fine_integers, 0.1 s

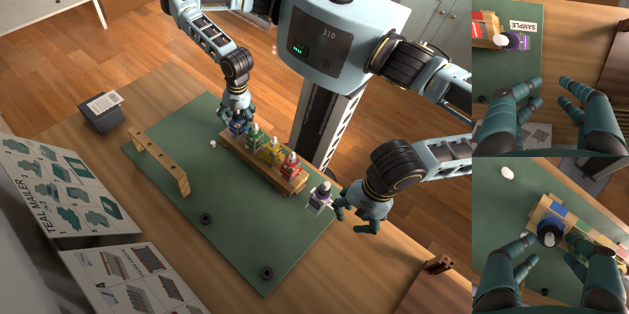R 341 -90 943, 0 0 -100, -54 84 0, 41, tips 18 -28 131, 19 29 132, -19 30 132, -19 -27 131. L 410 363 1025, 0 0 -100, -9 100 0, 24, tips 18 20 131, 19 -20 131, -19 -20 131, -19 20 131. Base. Camera 793 360 1659, -40 -40 -83, -71 70 1
34096,-8976,94294,8870,-30083,6,4089,1850,-2787,13148,1857,2923,13168,-1857,2970,13170,-1857,-2736,13129,41046,36283,102514,1367,-31361,-47,2400,1846,2016,13094,1857,-2004,13108,-1857,-2030,13105,-1857,1985,13141,0,0,0

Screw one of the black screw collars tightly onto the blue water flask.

33986,-8963,94359,9129,-29993,15,4003,1850,-2769,13130,1857,2877,13123,-1857,2770,13170,-1857,-2724,13159,41003,36276,102535,1369,-31369,-46,2398,1845,2018,13092,1857,-1956,13138,-1857,-1969,13105,-1857,1990,13137,-9,-6,-2
